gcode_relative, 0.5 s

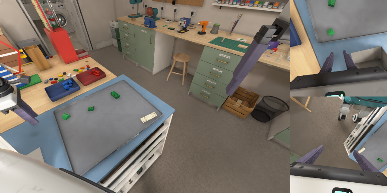R 410 -163 1188, 0 0 -100, 0 100 0, 128. L 258 617 915, 0 0 -100, -52 -85 0, 40. Base. Head 20 45. Camera 146 28 1369, 66 24 -71, 34 -94 0

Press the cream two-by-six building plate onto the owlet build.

T2 G91 G1 X84.7 Y-82.9 Z-12.1 A0.1 B-0.3 C-1.7 S39.9
